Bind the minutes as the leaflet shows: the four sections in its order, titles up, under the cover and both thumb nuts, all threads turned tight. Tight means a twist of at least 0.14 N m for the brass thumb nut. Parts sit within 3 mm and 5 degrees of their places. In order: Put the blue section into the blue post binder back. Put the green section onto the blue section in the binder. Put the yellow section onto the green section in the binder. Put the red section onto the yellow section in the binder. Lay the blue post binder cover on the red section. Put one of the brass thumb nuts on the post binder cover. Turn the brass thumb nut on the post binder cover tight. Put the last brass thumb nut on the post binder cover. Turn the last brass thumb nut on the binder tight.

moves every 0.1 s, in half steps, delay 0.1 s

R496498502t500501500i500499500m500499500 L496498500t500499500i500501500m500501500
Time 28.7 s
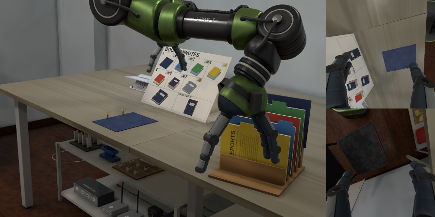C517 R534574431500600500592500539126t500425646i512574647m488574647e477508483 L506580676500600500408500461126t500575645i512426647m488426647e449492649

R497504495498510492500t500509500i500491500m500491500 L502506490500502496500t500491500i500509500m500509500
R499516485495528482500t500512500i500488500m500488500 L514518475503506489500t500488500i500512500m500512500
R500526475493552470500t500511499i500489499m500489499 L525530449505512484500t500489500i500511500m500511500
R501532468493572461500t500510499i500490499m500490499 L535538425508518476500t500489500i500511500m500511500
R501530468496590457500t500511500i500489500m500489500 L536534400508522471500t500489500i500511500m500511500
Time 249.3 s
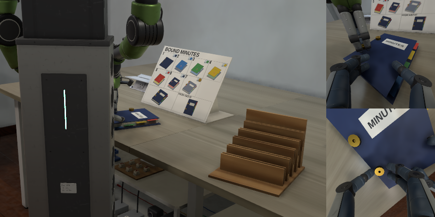C517 R451628695501600495512495401027t500477646i512522647m488522646e487537609 L455629669540537584586515452050t500534645i512467647m488467647e375537601

hold
R501498502
hold
hold
hold
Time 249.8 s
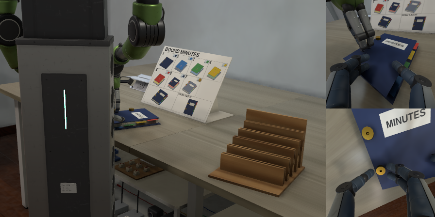C517 R451628695501600498524498403027t500477646i512522647m488522646e487537608 L455629669540537584586515452050t500534645i512467647m488467647e375537601

hold
hold
R503500501
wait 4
R500504500t500505500i500495500m500495500
R500506500500502500500
Rt500505500i500495500
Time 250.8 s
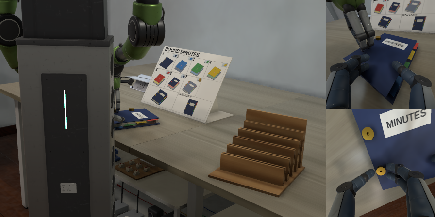C517 R451629696501600498523498403020t500481646i512518647m488518646e487537608 L455629669540537584586515452050t500534645i512467647m488467647e375537601

R500502500500506500500t500505500i500495500m500495500
R502502499500524500500t500503499i500498499m500498499
R501500497498546501500t500511495i500492497m500492497
R501500497498574501500t500519491i500486494m500487495
R502500499500598500500t500521490i500485494m500486495
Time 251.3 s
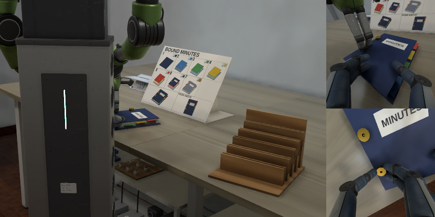C517 R451629696499600496498496400012t500485645i512514646m488512645e486537610 L455629669540537584586515452050t500534645i512467647m488467647e375537601

R504500498500618500500t500521489i500485493m500487494
R504500498502636499500t500521490m500489495
R503498496502652499500t500520490 Lt500505502
R503498496501660497500t500521489i500484493
R502498495501664497500m500489495
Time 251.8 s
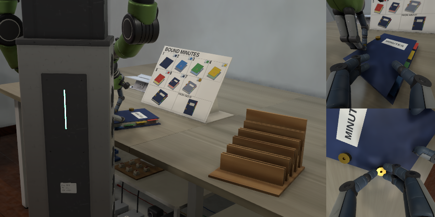C517 R451629696496600499418496443011t500485644i512514645m488511645e480535619 L455629669541537584586515452050t500534646i512467647m488467647e375537601

R502498495498666496500t500522489m500488495 Lt500506501
R502498495496666497500t500523488i500483492m500487494
R500498496497666499500t500524488i500482492
R499496494497666499500 Lt500506500
R497496495497666499500
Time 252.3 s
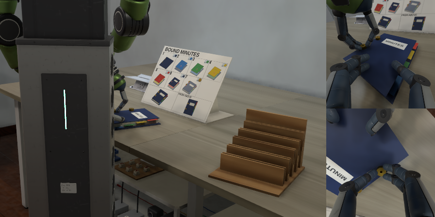C517 R452629695497600503408496539011t500485644i512514645m488511645e473530635 L455629669541537584586515452050t500534646i512467647m488467647e375537601

R497496495496666500500
R495496496496666502500
R496496497496666502500
R495496498496666502500
R496496500497664504500
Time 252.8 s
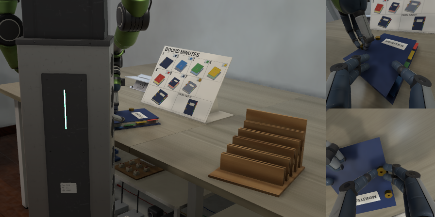C517 R451629695501600504506496600011t500485644i512514645m488512645e476529641 L455629669541537584586515452050t500534646i512467647m488467647e375537601

R496496500497666504500
R496496502499666503500
R496496502499666503500
R497496504500664504500
R497496504502664504500
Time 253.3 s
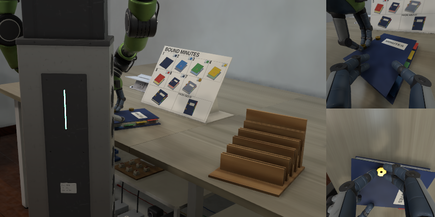C517 R451629695504600501592496539011t500485644i512514645m488512645e483534629 L455629669540537584586515452050t500534646i512467647m488467647e375537601

R499496503502664504500
R499496503501662502500
R501496502502656504500
R501498502502638504500
R502498499504620503500
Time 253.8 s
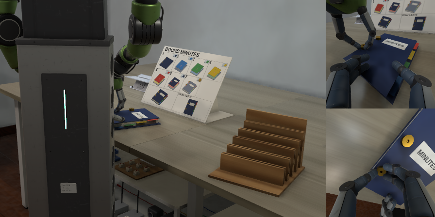C517 R451629696503600497585496447011t500485644i512514646m488512645e487537613 L455629669540537584586515452050t500535646i512467647m488467647e375537602

R502496499503604501500
R500496500503574501500
hold
hold
R501496497502506499500t500522489i500481491
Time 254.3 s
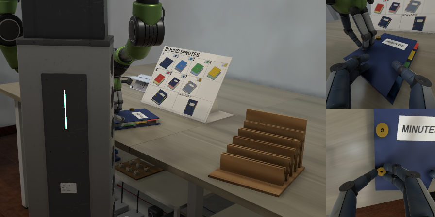C517 R451629696501600497550497414010t500486644i512515646m488512645e487537609 L455629669540537584586515452050t500534646i512467647m488467647e375537602

Rt500517492i500484493m500490496
Rt500514494i500486495m500493497
hold
Rt500512496i500489496m500494498
R501496497t500505498i500495498m500497499 Lt500505500
R501492497500496500500t500500499i500501500m500501500
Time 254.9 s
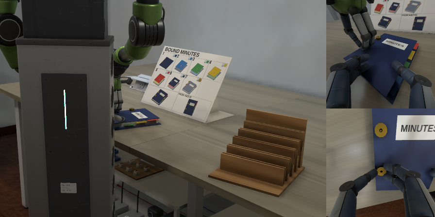C517 R451629696501600498550497413013t500484645i512515646m488513645e487537609 L455629669540537584586515452050t500534645i512467647m488467647e375537602

R501494497500478500500t500498500i500502500m500502500
R501494497500454500500t500498500i500503500m500503500
R501498497500424500500t500497500i500503500m500503500
R499498498500402500500 Lt500504501
R497498499501384502500
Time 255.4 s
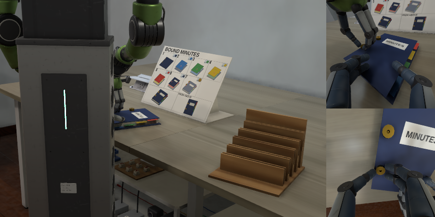C517 R451628695503600498580496440020t500481644i512519646m488516645e487537610 L455629669540537584586515452050t500535645i512467647m488467647e375537602

R498498501501366502500
R498498501501350502500t500499500i500501500m500503500
R498498501499340503500t500498501m500504501
R497498499499336503500t500498501i500501500
R499498498498336501500t500498501i500501500 Lt500504501
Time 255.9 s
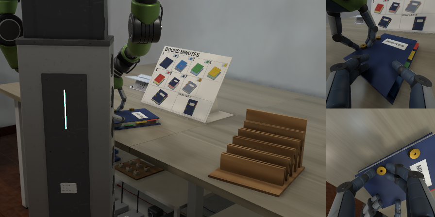C517 R451628695503600502593496536025t500479645i512520646m488520646e484535623 L455629669540537584586515452050t500534645i512467647m488467647e375537602

R501498497498336501500i500501500m500502500
R503498496497336499500m500501500
R503498496497334499500
R504498495496334497500
R504498495498334496500
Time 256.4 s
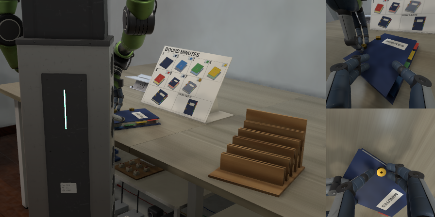C517 R451628695499600504520496598026t500478645i512521646m488521646e478530639 L455629669540537584586515452050t500534646i512467647m488467647e375537602

R505498497498336496500
R504498500500336496500
R504498500500336496500
R503498501501334497500
R503498501501334497500 Lt500503501
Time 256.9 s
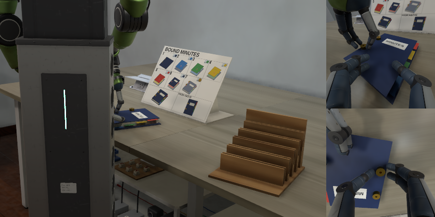C517 R451628695496600502421496561026t500478645i512521646m488521646e473529638 L455629669540537584586515452050t500535646i512467647m488467647e375537602

R503498501501334497500
R503498501503334496500
R503498501504334498500
R503498501504334498500
R502498499504336498500
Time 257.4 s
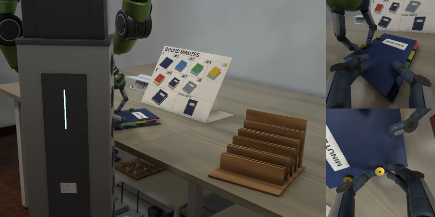C517 R451628696497600497416495446026t500478645i512521646m488521646e478534623 L455629669540537584586515452050t500534646i512467647m488467647e375537602

R500498500504338500500
R500498500504344500500
R499498503505360502500
R499498503505376502500 Lt500503500
R499498503505392502500
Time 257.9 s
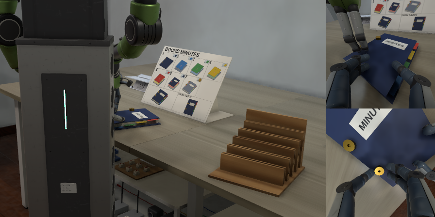C517 R451628695500600495497495400027t500478645i512521646m488521646e486537611 L455629669540537584586515452050t500534646i512467647m488467647e375537602

R500498504505422502500
hold
hold
R500498500501494502500
hold
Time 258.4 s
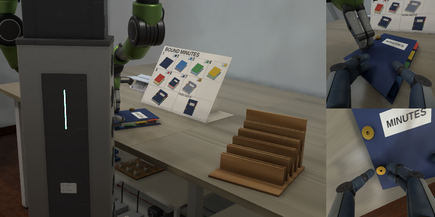C517 R451628696501600498524498403027t500478645i512521646m488521646e487537608 L455629669540537584586515452050t500534645i512467647m488467647e375537602

hold
hold
R502504499t500503500i500497500m500498500
R502506499500502500500t500505500i500495500m500496500
Rt500505500
R502502499500506500500t500505500i500495500m500496500
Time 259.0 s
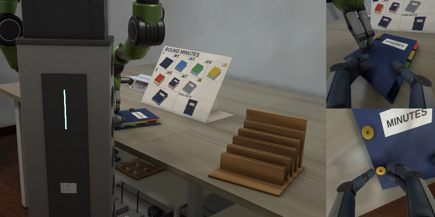C517 R451629696500600498523498403021t500481646i512518647m488519646e487537608 L455629669540537584586515452050t500534645i512467647m488467647e375537602

R502502499500524500500t500501500i500496500m500496500
R502502499500546500500m500496500
R502500499500574500500t500509497i500495498m500496499
R502500499500598500500t500515494i500492497m500493497
R502498499500618500500t500512496i500494498m500496498
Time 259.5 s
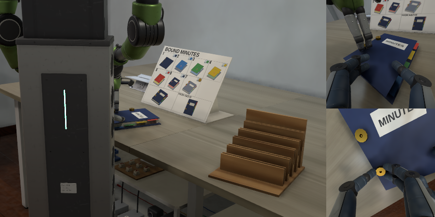C517 R451629696499600497498497400014t500483646i512514646m488513646e486537610 L455629669540537584586515452050t500534645i512467647m488467647e375537602

R504500498500636500500t500511495i500493497m500496498
R503500496499650498500t500512495i500492496m500496498
R503500496501660497500t500514494i500491496m500495498
R502498495498664496500t500516493i500489495m500493497
R502498495498666496500t500519491i500486494m500490496
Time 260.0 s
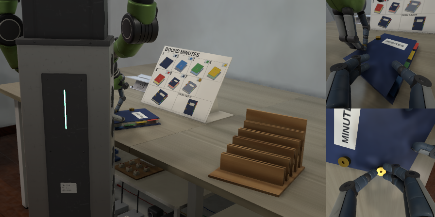C517 R452629696496600499418496443011t500485644i512513646m488512645e478535622 L455629669540537584586515452050t500534645i512467647m488467647e375537602

R499498494497666499500
R499498494497666499500t500519491i500485494
R497498495497666499500m500489495 Lt500504501
R497498495496666500500
R495496496496666500500
